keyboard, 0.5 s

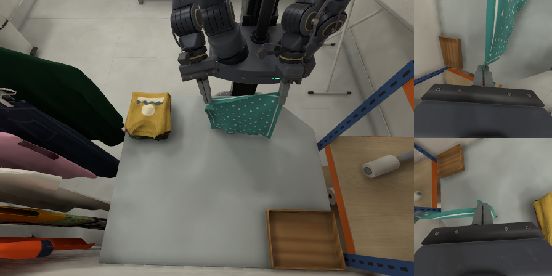R -8 560 401, 24 79 -56, -95 31 3, 1. L 226 560 394, -1 88 -47, 2 47 88, 2. Base. Camera 817, -2 91 42, 100 2 0

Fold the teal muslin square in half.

R> a1 f26 s36 x1 L> a1 f26 s36 x2
